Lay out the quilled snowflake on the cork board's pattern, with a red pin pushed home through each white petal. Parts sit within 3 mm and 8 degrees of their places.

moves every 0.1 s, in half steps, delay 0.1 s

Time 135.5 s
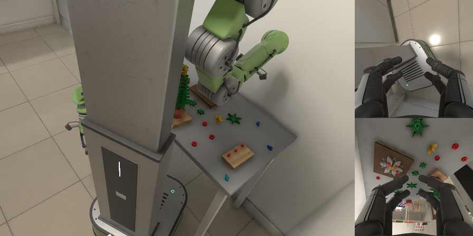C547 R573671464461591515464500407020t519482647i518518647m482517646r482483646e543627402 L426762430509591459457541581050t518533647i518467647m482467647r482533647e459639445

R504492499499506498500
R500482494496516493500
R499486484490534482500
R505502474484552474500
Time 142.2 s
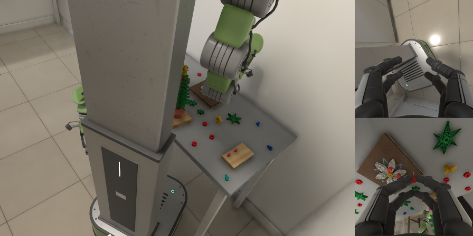C547 R568691481477597497505499400004t519490646i518510646m482506644r482494644e550633415 L427762430509591459457541581050t518533647i518467647m482467647r482533647e459639445

R461502598504482499500
R475506575502488499500
R485510546502494499500
R495514518
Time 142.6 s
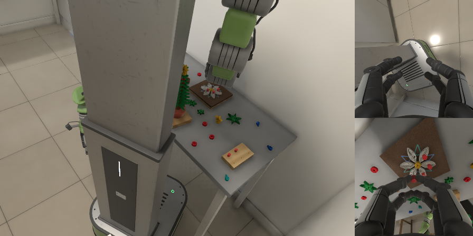C547 R561692500478598495517499401004t519490646i518510646m482506644r482494644e552630429 L427762430509591459457541581050t518533647i518467647m482467647r482533647e459639445

R499514502
hold
hold
hold
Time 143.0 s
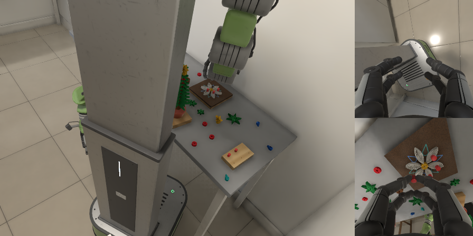C547 R560694501479598496517500401004t519490646i518510646m482506644r482494644e552630430 L427762430509591459457541581050t518533647i518467647m482467647r482533647e459639445

R500488500
R498478499
R499480496
R503492495500498500500
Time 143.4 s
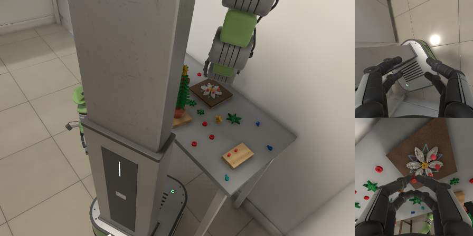C547 R560691501479598496517500401004t519490646i518510646m482506644r482494644e552630429 L427762430509591459457541581050t518533647i518467647m482467647r482533647e459639445

R503518497
R502540499
R499540498
R500530500
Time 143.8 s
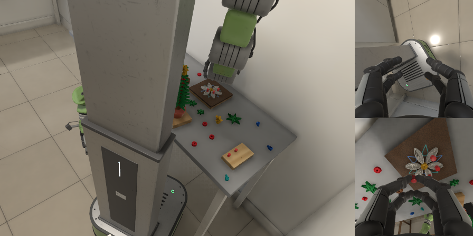C547 R561695501478598496518500402004t519490646i518510646m482506644r482494644e552630430 L427762430509591459457541581050t518533647i518467647m482467647r482533647e459639445

R499516498
R499504498
hold
hold
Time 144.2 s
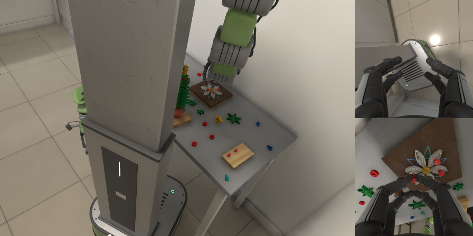C547 R561699501478598496518500402004t519490646i518510646m482506644r482494644e552631430 L427762430509591459457541581050t518533647i518467647m482467647r482533647e459639445

hold
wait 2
R499498496
hold
hold
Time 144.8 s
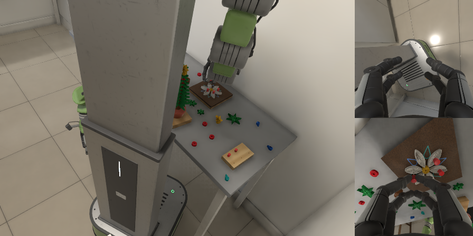C547 R560699501479598496518500402004t519490646i518510646m482506644r482494644e552631430 L427762430509591459457541581050t518533647i518467647m482467647r482533647e459639445

Ri500487494m500493497r500507497
hold
R504500499498500507500
R508500500495500518500
R509502502496500520500
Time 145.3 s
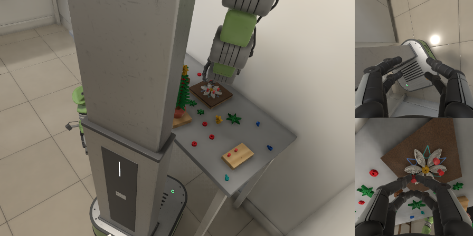C547 R561699501477597495518500402004t519490646i518510646m482506644r482494644e553631430 L427762430509591459457541581050t518533647i518467647m482467647r482533647e459639445

R504506501
R502510499
R499512498
R499514496
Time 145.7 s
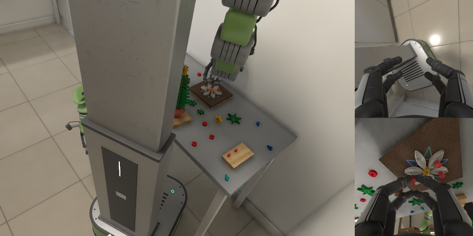C547 R562701502468595493518499402004t519490646i518510646m482506644r482494644e556629434 L427762430509591459457541581050t518533647i518467647m482467647r482533647e459639445

R499518496
R499516498
hold
hold
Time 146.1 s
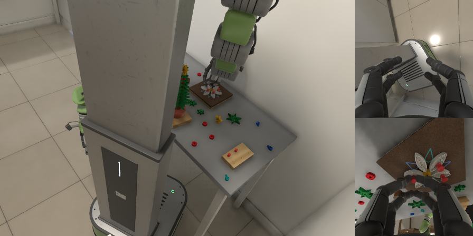C547 R561704501469595494518499402004t519490646i518510646m482506644r482494644e556630434 L427762430509591459457541581050t518533647i518467647m482467647r482533647e459639445

hold
R499502498t500504499i500494498m500497499r500503499
R499498498t501500500i500499500m500499500r500501500
Rt500499500i500501500m500501500r500499500
Rt500498500i500501500m500502500r500498500
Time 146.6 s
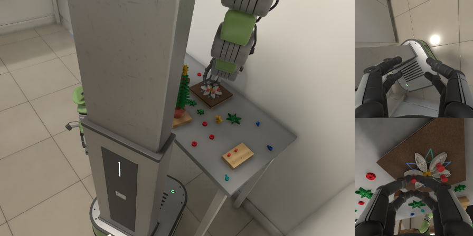C547 R562703502469595494518499402005t519490646i518511646m482506645r482493644e556630434 L427762430509591459457541581050t518533647i518467647m482467647r482533647e459639445

Rt500498500i500502500m500502500r500498500
Rt500497500i500503500m500503500r500497500
Rt500496500i500505500m500506501r500494501
R499494498t499496500m500507501r500493501
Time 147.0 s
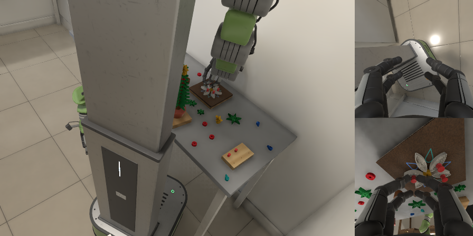C547 R561704501468595493518499402011t519486646i518514646m482509645r482490645e556630434 L427762430509591459457541581050t518533647i518467647m482467647r482533647e459639445

R499484498m500506501r500494501
R500474492500502500500m500504501r500496501
R503470482501506502500m500503501
R509472462500514506500
